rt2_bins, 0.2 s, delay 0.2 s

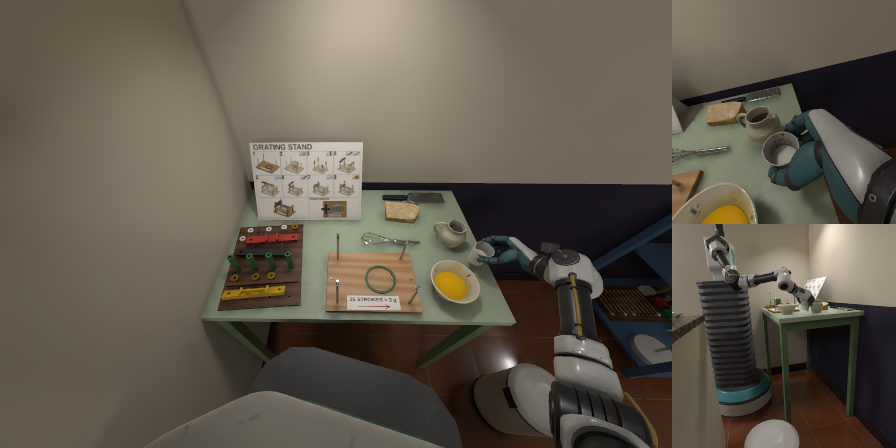R 579 -340 946, 14 73 -67, 98 -17 2, 48, tips 15 15 124, 21 78 125, 4 78 125, -13 73 122, -28 90 109. Base. Head 14 49. Camera 67 14 1549, 64 17 -75, 25 -97 0

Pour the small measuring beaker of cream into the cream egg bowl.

0 119 138 142 123 122 154 166 128 128 128 128 128 128 128 128 128 128 128 128 128 128 128 128 128 128 128 128
